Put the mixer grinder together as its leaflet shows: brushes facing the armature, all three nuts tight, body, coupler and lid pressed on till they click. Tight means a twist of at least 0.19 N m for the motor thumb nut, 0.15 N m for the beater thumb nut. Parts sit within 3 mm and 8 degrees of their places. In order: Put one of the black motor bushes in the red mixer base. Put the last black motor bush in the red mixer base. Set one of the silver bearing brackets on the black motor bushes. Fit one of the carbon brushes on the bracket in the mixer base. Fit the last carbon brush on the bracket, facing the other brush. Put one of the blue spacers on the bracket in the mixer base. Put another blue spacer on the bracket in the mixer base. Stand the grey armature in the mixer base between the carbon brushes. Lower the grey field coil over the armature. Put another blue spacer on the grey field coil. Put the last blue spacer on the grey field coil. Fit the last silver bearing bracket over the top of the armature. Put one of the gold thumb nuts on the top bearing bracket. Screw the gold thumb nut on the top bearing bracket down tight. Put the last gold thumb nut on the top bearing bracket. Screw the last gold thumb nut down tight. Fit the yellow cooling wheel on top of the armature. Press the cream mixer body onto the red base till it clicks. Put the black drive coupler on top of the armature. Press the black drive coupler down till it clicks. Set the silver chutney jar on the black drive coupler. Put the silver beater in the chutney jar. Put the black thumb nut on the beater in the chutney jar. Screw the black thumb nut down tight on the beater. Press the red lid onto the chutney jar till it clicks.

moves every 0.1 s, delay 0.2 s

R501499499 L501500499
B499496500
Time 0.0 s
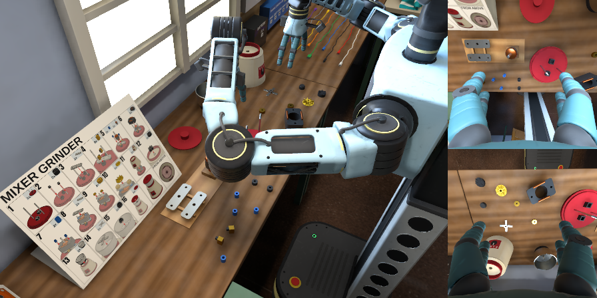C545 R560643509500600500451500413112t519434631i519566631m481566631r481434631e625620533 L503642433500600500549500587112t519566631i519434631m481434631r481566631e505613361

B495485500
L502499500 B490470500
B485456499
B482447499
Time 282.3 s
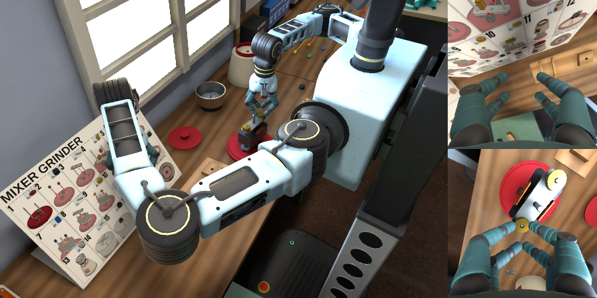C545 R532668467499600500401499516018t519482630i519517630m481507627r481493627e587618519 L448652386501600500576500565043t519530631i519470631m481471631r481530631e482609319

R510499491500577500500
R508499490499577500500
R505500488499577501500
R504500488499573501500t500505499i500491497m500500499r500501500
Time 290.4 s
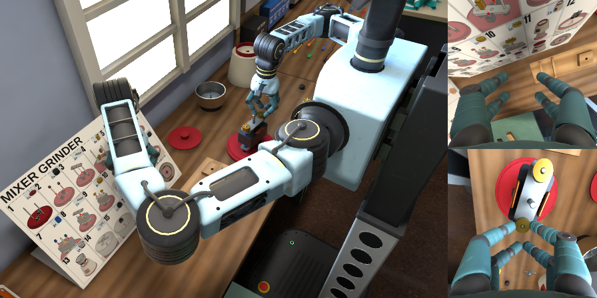C545 R533669466499600501410499544018t518483630i519518631m481507628r481493628e588619519 L448652386501600500576500565043t519530631i519470631m481471631r481530631e482609319

R507500489500578500500t500505499i500491497m500501501r500499501
R504500489500578500500t500504499i500493498m500503502r500496502
R502499490500565500500t500503499i500495498m500505501r500495501
R502500494499542500500t500502500i500496499m500505502r500495502
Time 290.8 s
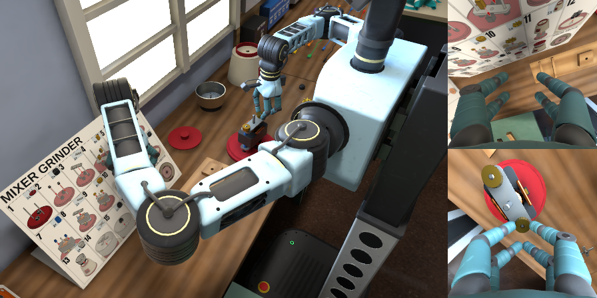C545 R536669463500600500474499597018t518483631i519518631m481508628r481492628e588620519 L448652386501600500576500565043t519530631i519470631m481471631r481530631e482609319

R502500497500521500500i500497499m500505501r500496501
Rt500502499m500503501
hold
Ri500497499r500498500
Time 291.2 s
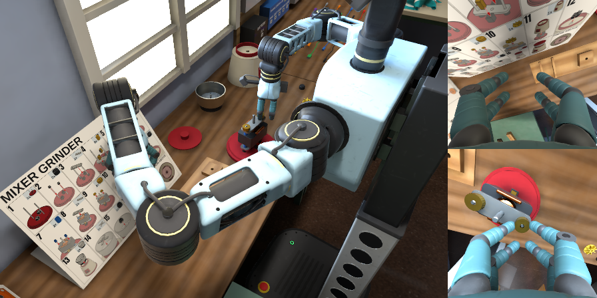C545 R536669461500600500521500598020t518482631i519518631m481513630r481488630e586622518 L448652386501600500576500565043t519530631i519470631m481471631r481530631e481609319

Rt500505499i500494498m500498499r500502499
R501499500500499501500m500497499r500503499
R501500501500496501500t500501500i500498500m500499500r500501500
R502500503500489500500t500498500i500501500m500502501r500498501
R502501506500470500500t500496500i500504500m500505501r500495501
R501501509500449500500t500496500i500505500m500506501r500494501
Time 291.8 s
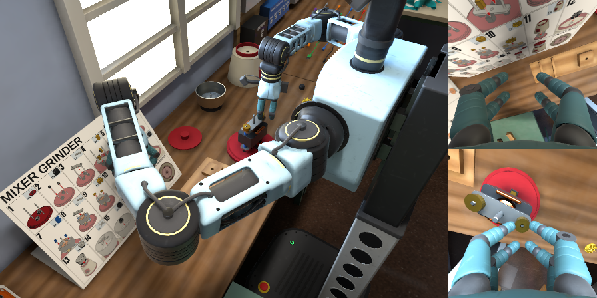C545 R536669461499600501521499598019t518482631i519518631m481512629r481488629e586622518 L448652386501600500576500565043t519530631i519470631m481471631r481530631e482609319

R499500511500433500500t500497500i500504500m500505500
R497500511500426500500t500499500i500502500m500505500r500495500
R495499510500423500500m500505500r500495500
R493499509501423500500
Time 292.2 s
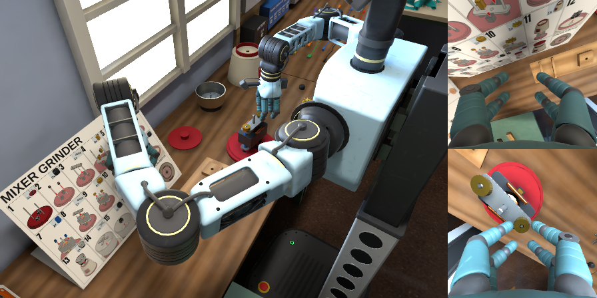C545 R536669463499600500477499597028t518478631i519522631m481517630r481483630e588621519 L448652386501600500576500565043t519530631i519470631m481471631r481530631e482609319

R491499507501422500500
R490500505501422500500
R489500502501422500500
R489500500500427500500t500505500i500495500m500496501r500504501
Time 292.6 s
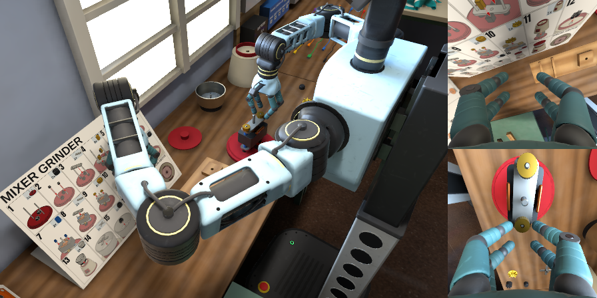C545 R534669466499600500412499548029t518478631i519523631m481522631r481478631e589619519 L448652386501600500576500565043t519530631i519470631m481471631r481530631e482609319

R493499499500450500500
R498499499500480500500t500505500i500495500
R504499500500518500500t500502499i500497499m500498499r500502499e503497502
R509500501500547500500t500505498i500492497m500494497r500506497
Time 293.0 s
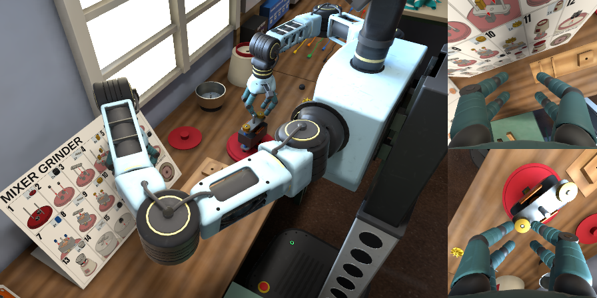C545 R530669467500600500404500472023t518481631i519520631m481520631r481480631e586618519 L448652386501600500576500565043t519530631i519470631m481471631r481530631e482609319

R512500500500566500500t500507497i500488496m500490496r500509496
R513500498500574500500t500508497i500488495m500490496r500510496
R513499495500577501500
R511499493500578501500t500509498i500487496m500495499r500505499
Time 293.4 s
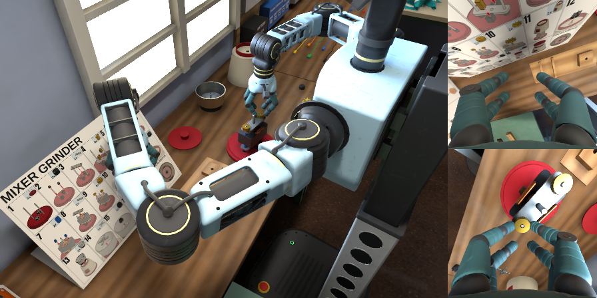C545 R531669467500600500400500504019t518482631i519518631m481514629r481486629e587618519 L448652386501600500576500565043t519530631i519470631m481471631r481530631e482609319

R510499491499578501500
R508499490499578500500
R505500489499577500500
R503500489499573500500t500505498i500492497m500501500r500499500
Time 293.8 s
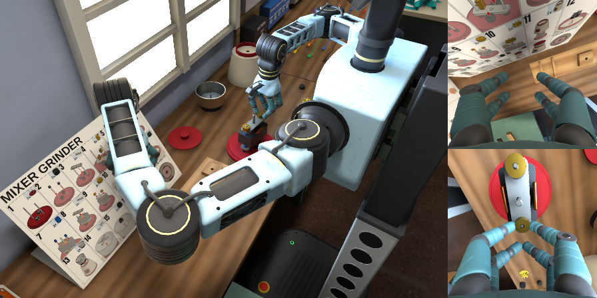C545 R535669465499600501437499578018t518483631i519517631m481507627r481493627e588620519 L448652386501600500576500565043t519530631i519470631m481471631r481530631e482609319

R502500492500550500500t500502499i500498499m500501500r500499500
R501500497500521500500t500499500i500501500
R501500503500483500500t500497500i500503500m500503500r500497500
R501500508500453500500t500495500i500505500m500505500r500495500
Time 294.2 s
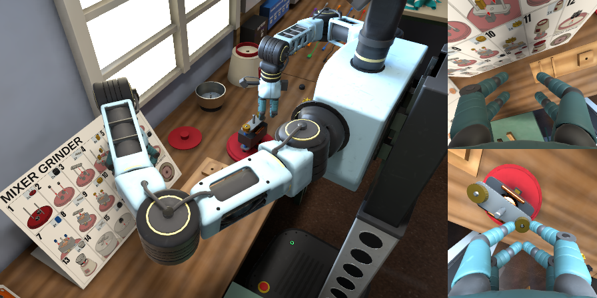C545 R536669462500600500510500600019t518482631i519518631m481508628r481492628e587622518 L448652386501600500576500565043t519530631i519470631m481471631r481530631e482609319

R499499511500434500500t500496500
R497499512500426500500t500498500i500502500m500507501r500494501e506490504
R495499511500423500500m500508502r500493502
R493500509500423500500t501500500m500508503r500492503
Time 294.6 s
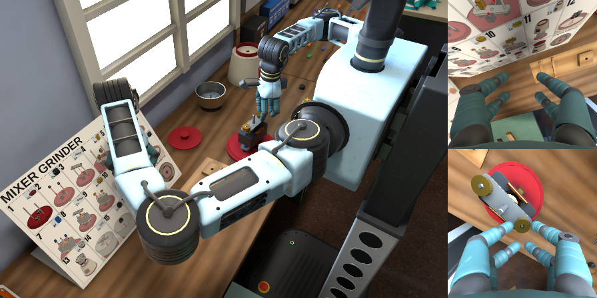C545 R536669463500600500477500597028t518478631i519522631m481511628r481488628e588621519 L448652386501600500576500565043t519530631i519470631m481471631r481530631e482609319

R491499507501422500500m500506503
R490500504501422500500m500504502r500495502
R489500502500422500500m500503501
R490500500500427500500t500505500i500495500m500496500r500504501
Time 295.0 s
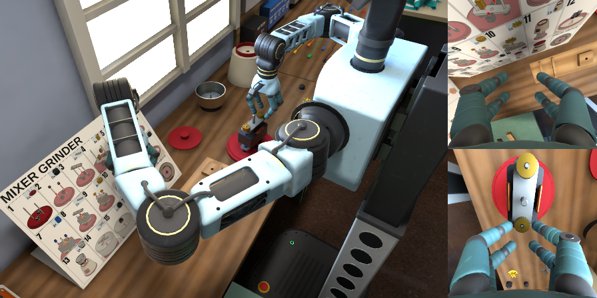C545 R533669466500600500412500548029t519477631i519522631m481519630r481481630e588619519 L448652386501600500576500565043t519530631i519470631m481471631r481530631e482609319

R493499499500450500500r500504500
R498499499500480501500t500505500i500495500r500504500
R504499500500518501500t500502499i500496499m500497499r500503499
R509500501500547501500t500505498i500492497m500493497r500507497
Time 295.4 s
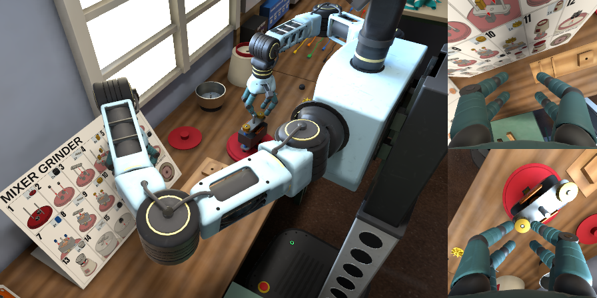C545 R530669467500600500404500472023t519481631i519520631m481519631r481481631e586618519 L448652386501600500576500565043t519530631i519470631m481471631r481530631e482609319

R512500500500566500500t500508496i500487495m500489495r500512495
R513500498499574500500t500508497m500490496e508503502
R513499495499577500500t500509498i500487496m500493498e505501501
R512499493499577500500t500508498
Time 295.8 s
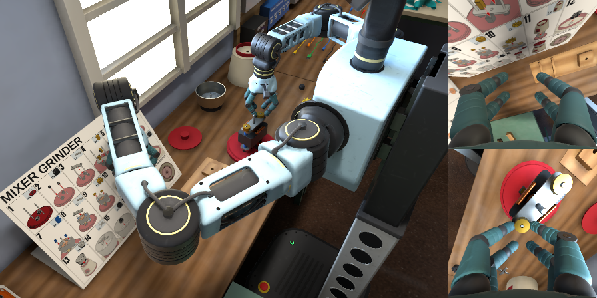C545 R531669467499600500400499505020t519482631i519518631m481512629r481488629e587619519 L448652386501600500576500565043t519530631i519470631m481471631r481530631e482609319

R510499491500578500500r500502500
R507499490500578500500i500487495
R505499489500578500500
R503499489500574501500t500507498i500489496m500500501r500501500
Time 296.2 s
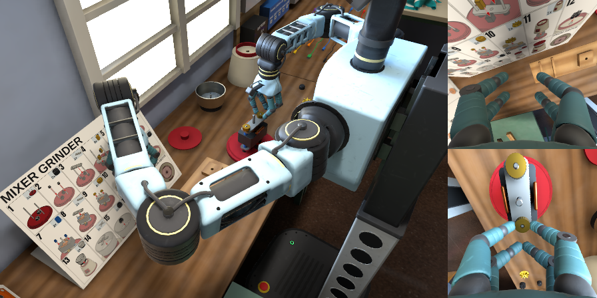C545 R535669465500600500437500577020t519482631i519518631m481507627r481493627e589619519 L448652386501600500576500565043t519530631i519470631m481471631r481530631e482609319

R501499492500554501500t500506498i500490497m500501501r500499501
R501499495500531501500i500491497m500502501
Rt500505498i500492497r500498500
Ri500493498m500503501r500497501
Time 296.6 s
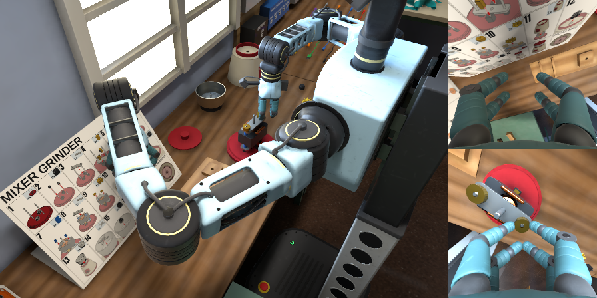C545 R536669462500600501511499599020t518482631i519518631m481508628r481493628e587622518 L448652386501600500576500565043t519530631i519470631m481471631r481530631e481609319

Rt500504499i500494498
Rt500506498i500491497m500500499r500501500
R501499501500498500500t500503499i500495498m500499499r500501499
R501499501500494500500t500501500i500499500m500499500
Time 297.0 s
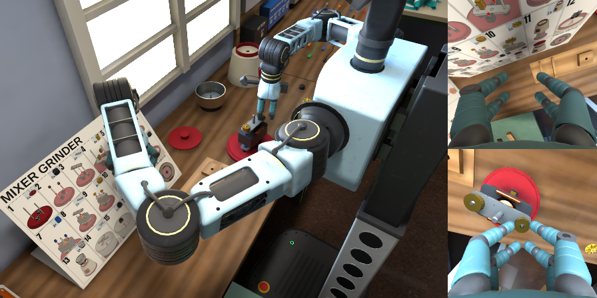C545 R536669461499600501522500598021t518481631i519518631m481510629r481490629e586622518 L448652386501600500576500565043t519530631i519470631m481471631r481530631e481609319

R501499503500480500500t500498500i500502500m500502501r500498500
R501499507500459500500t500496500i500504500m500505501r500495501
R500500510500440500500t500496500i500504500
R499500511500429500500t500498500i500502500m500507501r500493501
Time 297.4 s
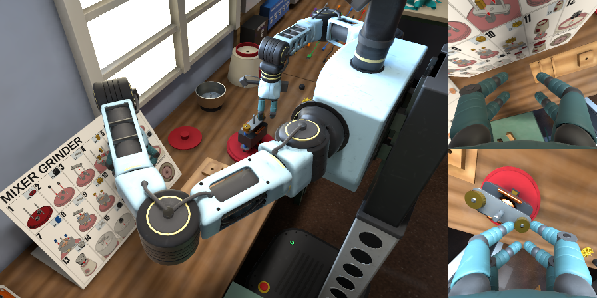C545 R536669461499600501511500599023t518480631i519520631m481510629r481490628e586622518 L448652386501600500576500565043t519530631i519470631m481471631r481530631e482609319

R497501511500425500500i500501500m500508501r500492502
R494500509500423500500m500507502r500492502
R492500508501423500500m500506502
R490499506501422500500m500504501r500496501
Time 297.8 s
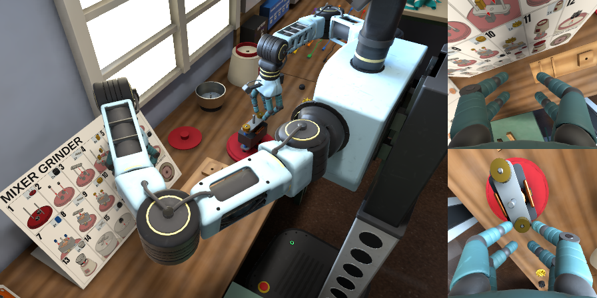C545 R535669465499600500440500580029t518477631i519522631m481517630r481483630e589620519 L448652386501600500576500565043t519530631i519470631m481471631r481530631e482609319

R489500503501422500500
R489500501501422500500
R491500499500437500500t500505500i500495500m500495500r500504500
R496499500500464500500m500495500
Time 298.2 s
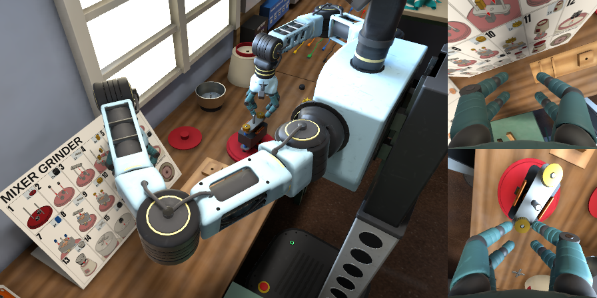C545 R532669467500600500400500507029t518477631i519522631m481522631r481478631e588619519 L448652386501600500576500565043t519530631i519470631m481471631r481530631e482609319

R501499500500499500500t500505500i500495500m500495500e500495501
R507499501500534500500t500502499i500496499m500497499r500503499e505499502
R511500500500558500500t500505498i500491497m500493498r500507498e507501502
R513500499500571500500t500508497i500487495m500489496r500512496e508505502
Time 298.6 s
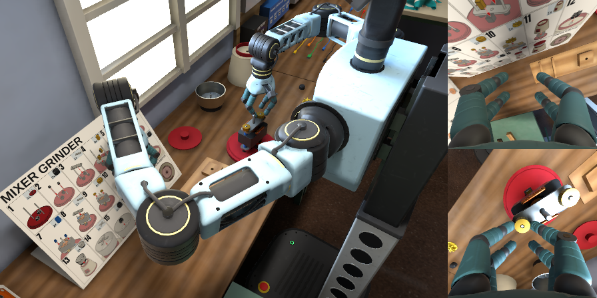C545 R530669467500600500404500472021t518481631i519519631m481518631r481482631e586618519 L448652386501600500576500565043t519530631i519470631m481471631r481530631e482609319

R513500497500576501500m500490496r500510496e506503501
R512499495500577501500t500508498i500486495m500492497r500508497
R511499492499578501500
R509499491499578500500
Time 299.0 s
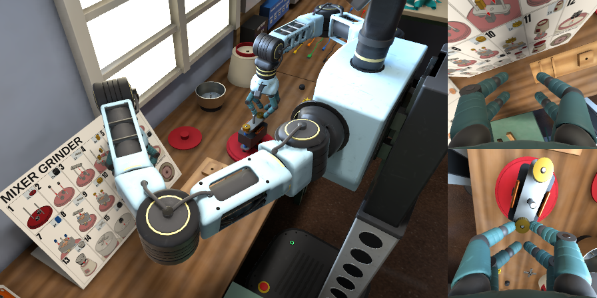C545 R533669466500600501410499545018t518483630i519517631m481508627r481492627e588619519 L448652386501600500576500565043t519530631i519470631m481471631r481530631e482609319

R507500489499578500500i500487496m500499500r500501500
R504500488499578500500t500507497i500489496m500500501r500500501
R503499490500563500500t500503499i500494498m500500501
R502499494500537500500t500501500i500500499m500500499r500500499
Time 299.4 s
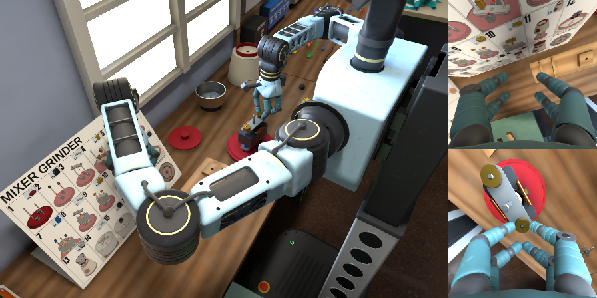C545 R536669463500600500475500597018t518483631i519517631m481507627r481493627e588620519 L448652386501600500576500565043t519530631i519470631m481471631r481530631e482609319

R502499500500501500500t500498500i500502500m500502499r500498499
R501500506500466500500t500496500i500504500m500504500r500496500
R500500510500442500500t500496500i500504500m500504500r500496500
R498500511500429500500i500503500m500505501r500495501
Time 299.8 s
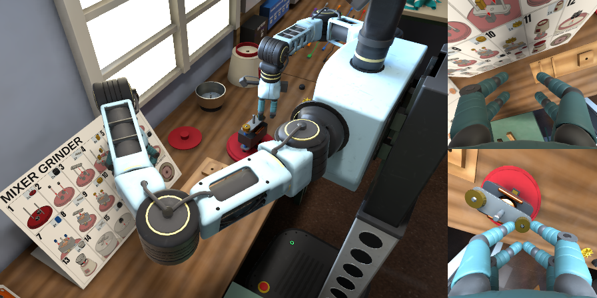C545 R536669461500600500510500599022t518481631i519519631m481508627r481492627e586622518 L448652386501600500576500565043t519530631i519470631m481471631r481530631e482609319

R496500511500424500500i500501500m500508502r500492502
R494499510500423500500m500509503r500491503
R492499508500422500500m500508503r500492503
R490499506501422500500m500506502r500494502
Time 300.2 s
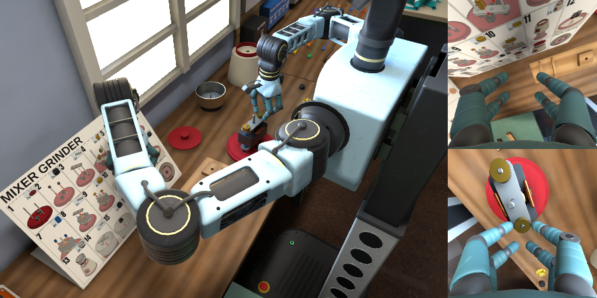C545 R535669465500600500440500580028t518478631i519522631m481515629r481485628e588620519 L448652386501600500576500565043t519530631i519470631m481471631r481530631e482609319

R489500503501422500500
R489500501500422500500
R491500500500437500500t501505500i500495500m500496500r500504500
R496499500500464501500m500495500
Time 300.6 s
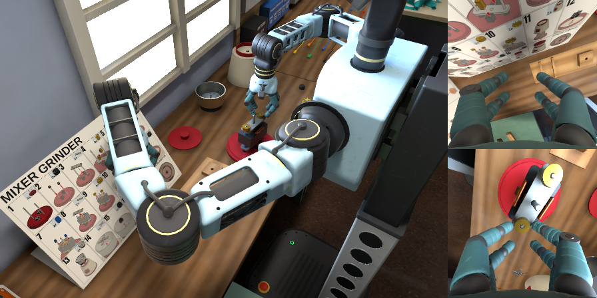C545 R531669467500600501400500507028t518478631i519522631m481521631r481479631e587619519 L448652386501600500576500565043t519530631i519470631m481471631r481530631e482609319

R501499500500499501500e501497501
R507499500500534501500t500501499i500497499m500497499r500502499e505498502
R511500500500558500500t500504498i500492497m500494497r500506498
R513500499500571500500t500508497i500487495m500489496r500511496
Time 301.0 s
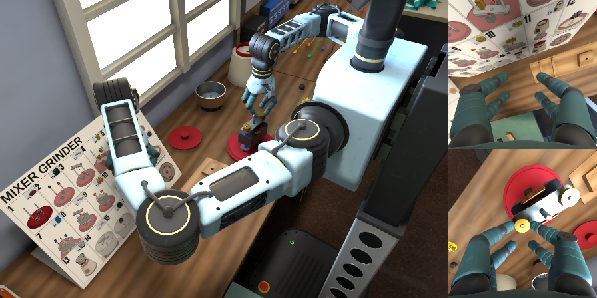C545 R530669467499600500404499472022t519481631i519520631m481517631r481482631e586618519 L448652386501600500576500565043t519530631i519470631m481471631r481530631e482609319

R513500497499576500500
R512500495499577501500t500507498i500488496r500508497
R511499492499578501500t500508498i500487496m500496499r500504499
R509499491500578500500
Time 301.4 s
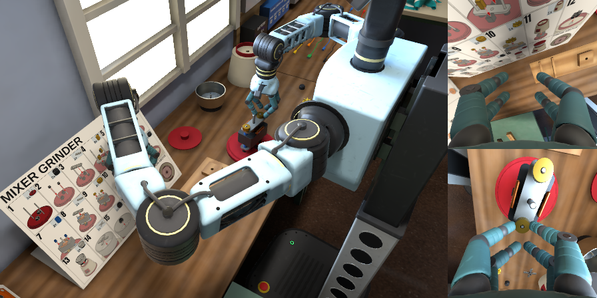C545 R533669466500600500410499545018t519483630i519518630m481508628r481491627e588619519 L448652386501600500576500565043t519530631i519470631m481471631r481530631e482609319

R507499489499578500500
R504500488499578500500
R503500490499565500500t500507498i500489496m500499500r500501500
R502500494500542500500t500506498i500490496m500501500r500499500
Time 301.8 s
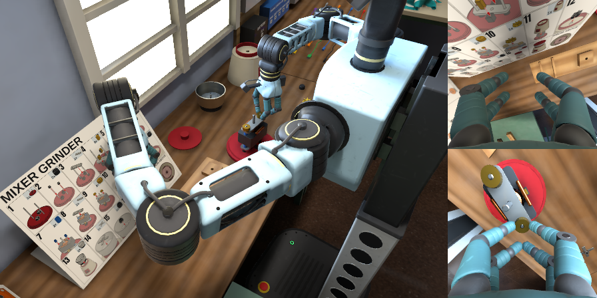C545 R536669463499600500475500597018t519483630i519517631m481507627r481493627e588621519 L448652386501600500576500565043t519530631i519470631m481471631r481530631e482609319

R501500497500521500500t500505499i500491497m500502501r500498501
Rt500505499i500493498m500502501r500497501
Rt500504499i500494498m500503501r500496501
Rt500503499i500496499m500505502r500495502
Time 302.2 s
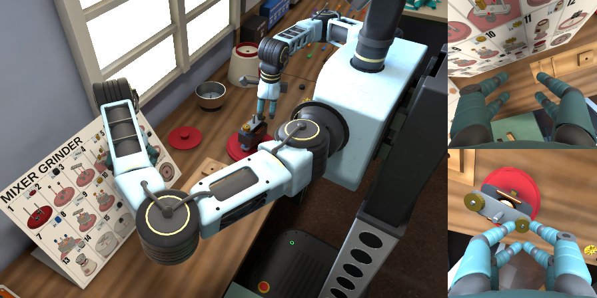C545 R536669461500600500521500598018t519483631i519517631m481508628r481492628e586623518 L448652386501600500576500565043t519530631i519470631m481471631r481530631e482609319

Rm500504501
R502500500500499500500t500502499i500497499m500502500r500498500
R502500501500496500500t500501500i500499500m500499500r500501500
R502499502500489500500t500499500i500501500m500498499r500501499
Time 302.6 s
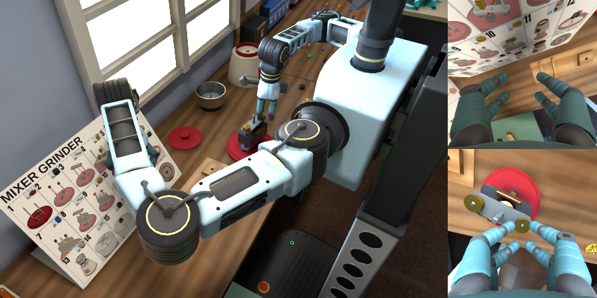C545 R536669461500600500522500597019t519482631i519518631m481512629r481487630e586623518 L448652386501600500576500565043t519530631i519470631m481471631r481530631e482609319

R502499506500470500500t500497500i500503500m500501500r500499500e505494503
R501500509500449500500t500495500i500504500m500503500r500497500e506490504
R500500511501433500500e507492504
R497500511501426500500t500499500i500501500m500506500r500496500e504491503
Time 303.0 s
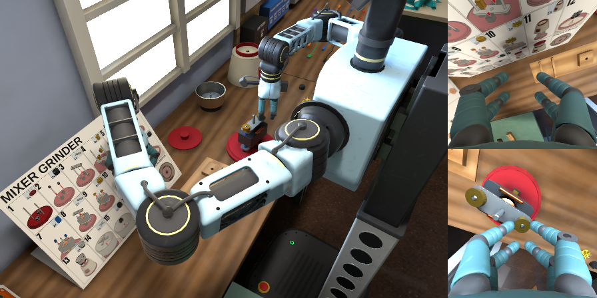C545 R536669462500600500504500600023t519480631i519520631m481511629r481487629e587622518 L448652386501600500576500565043t519530631i519470631m481471631r481530631e482609319

R495499510500423500500i500501500m500507501r500494501e503493502
R493499509500423500500t500501500m500507501r500494501
R491499507500422500500m500505502r500495502
R490500505501422500500t500499500m500504501
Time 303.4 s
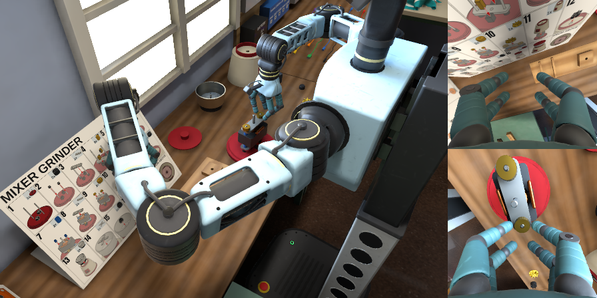C545 R535669465500600500432500573028t519478631i519522631m481518630r481482630e588619519 L448652386501600500576500565043t519530631i519470631m481471631r481530631e482609319

R489500502501422500500r500498501
R490499500501427500500t500505500i500495500m500496500r500504500
R493499499500450500500t500505500m500496500r500505500
R498499500500480500500t500505500i500495500m500496500
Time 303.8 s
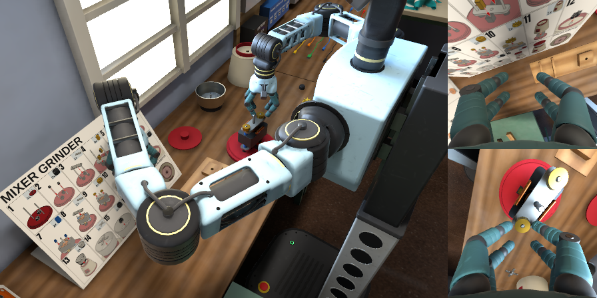C545 R531669467500600500400500497029t519477631i519522631m481522631r481478631e587618519 L448652386501600500576500565043t519530631i519470631m481471631r481530631e482609319

R504500501500518500500t500501499i500497499r500502499
R509500501500547500500t500504498i500493497m500495498r500506498
R512500500500566501500t500507497i500488495m500490496r500510496
R513500498499574501500i500488495m500490496r500510496
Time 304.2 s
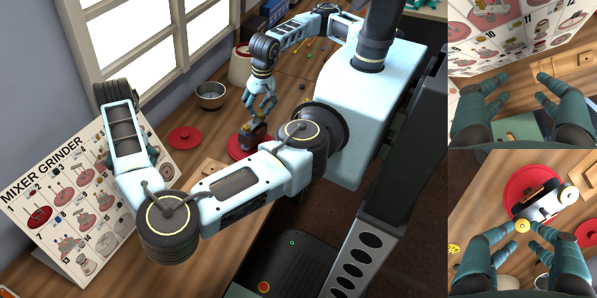C545 R530669467500600500402500478022t519481631i519519631m481518631r481483631e586617519 L448652386501600500576500565043t519530631i519470631m481471631r481530631e482609319

R513499495499577501500t500508498i500487496m500492497r500508497
R512499493499577500500
R510499491499578500500m500498500e499502499
R508499490500578500500r500501500
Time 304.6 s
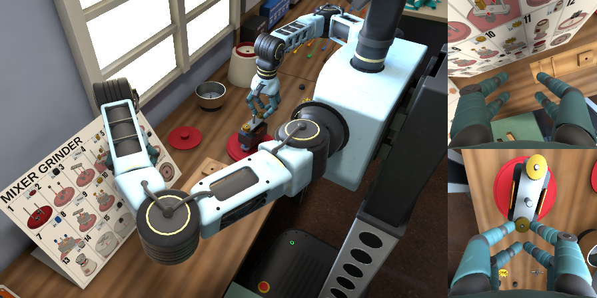C545 R534669466499600500416499554019t519482630i519518631m481508627r481493627e588619519 L448652386501600500576500565043t519530631i519470631m481471631r481530631e482609319

R505499489500578500500
R503499489500573500500t500506498i500490497
R502499492500550501500t500502499i500497499m500500499
R501500497500520501500t500499500i500501500m500501500r500499500
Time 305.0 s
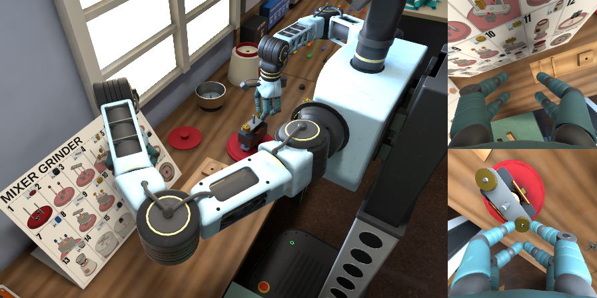C545 R536669463500600501485499599019t519482631i519518631m481508627r481493627e588620519 L448652386501600500576500565043t519530631i519470631m481471631r481530631e482609319

R501500503500483500500t500497500i500504500m500504500r500497500
R501500508500453500500t500497500i500504500m500504500r500496500
R499499511500434500500
R497499511500426500500t500499500i500501500m500506502r500493502
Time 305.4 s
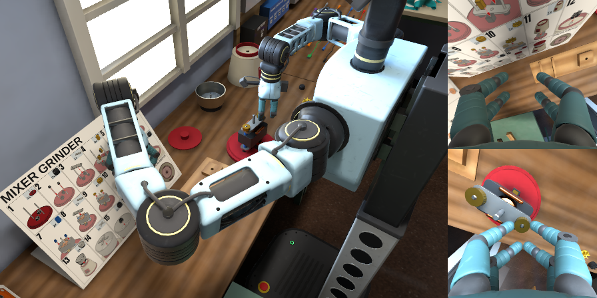C545 R536669462499600501504499600024t519480631i519520631m481510627r481492627e587621518 L448652386501600500576500565043t519530631i519470631m481471631r481530631e482609319

R495499510500423500500m500508503r500491503
R493500509501423500500m500508503r500490503
R491500507501422500500t500499500m500507502r500492502
R490500505501422500500
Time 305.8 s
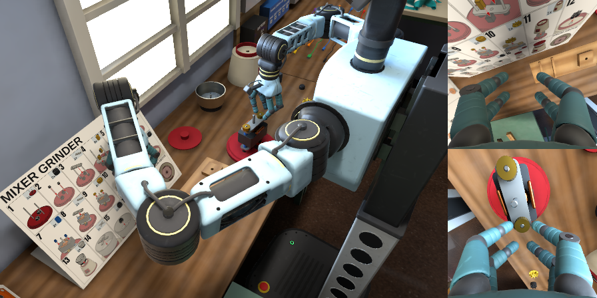C545 R535669465499600500432500573028t519478631i519522631m481516629r481485629e589620519 L448652386501600500576500565043t519530631i519470631m481471631r481530631e482609319

R489499502500422500500m500503501r500497501
R490499500500427500500t500504500i500495500m500497501r500503501
R493499499500450500500
R498500500501480500500t500504500i500495500m500495500r500505500
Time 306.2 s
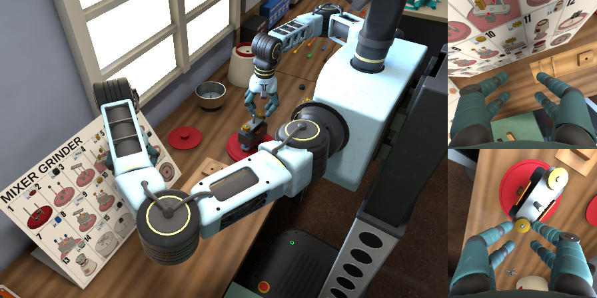C545 R531669467499600500400499497028t519477631i519522631m481521631r481479631e587618519 L448652386501600500576500565043t519530631i519470631m481471631r481530631e482609319

R504500500500518500500t500501500i500498499m500498499r500502499
R509500501500547500500t500503499i500493498m500494498r500506498e506499502
R512500500500566500500t500507498i500488496m500490496r500510496
R513500498500574500500t500508497i500488495m500489496r500511496
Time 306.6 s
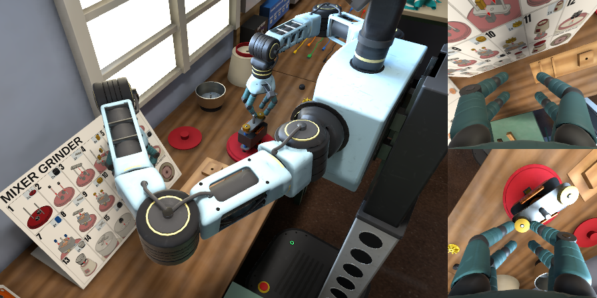C545 R530669467500600500403500478021t519481631i519518631m481517631r481483631e586618519 L448652386501600500576500565043t519530631i519470631m481471631r481530631e482609319

R513500496500577500500t500509498i500487496m500491497r500509497
R512499494499577501500m500494498
R510499492499578501500m500497499
R508500490500578501500t500507498m500498500r500502500
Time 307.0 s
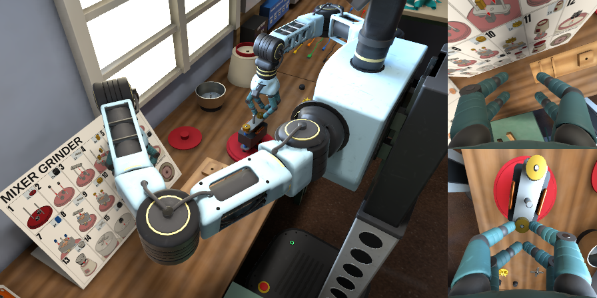C545 R534669466500600500416500554018t518483631i519517631m481507627r481493627e588619519 L448652386501600500576500565043t519530631i519470631m481471631r481530631e482609319

R506500489500578500500t500505498i500490497m500501501r500499501
R503500489500574500500t500504499i500493498m500504502r500497502
R502500491499554500500t500503499i500495499m500505502r500495502
R502500495499531500500t500502499i500496499m500505502r500495502
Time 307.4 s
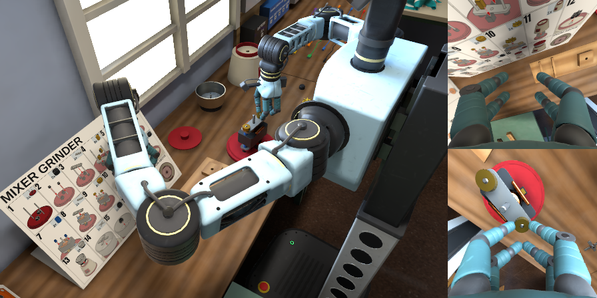C545 R536669463499600501485499599018t518482631i519517631m481507628r481493628e588621519 L448652386501600500576500565043t519530631i519470631m481471631r481530631e482609319

Ri500497499m500505501r500495501
R502500499500504500500i500497499m500504501r500496501
Rt500503499i500495498m500501500r500499500
Rt500506498i500491497m500495498r500505498
